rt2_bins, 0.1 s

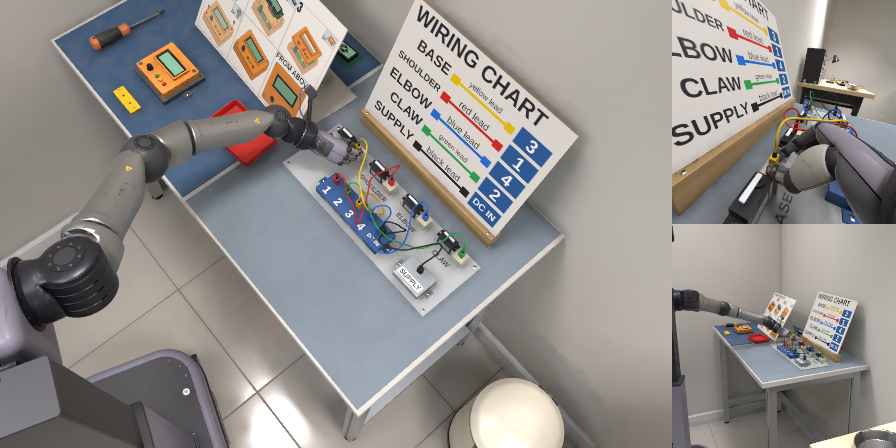R 280 -732 45, 10 -70 -71, -94 -30 16, 1, tips 14 30 103, 13 49 105, 6 37 53, -8 36 47. Base. Camera -394 -377 1286, 38 -18 -91, -38 -93 2

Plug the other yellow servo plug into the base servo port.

0 128 128 131 128 128 128 255 128 128 128 128 128 128 128 128 128 128 128 128 128 128 128
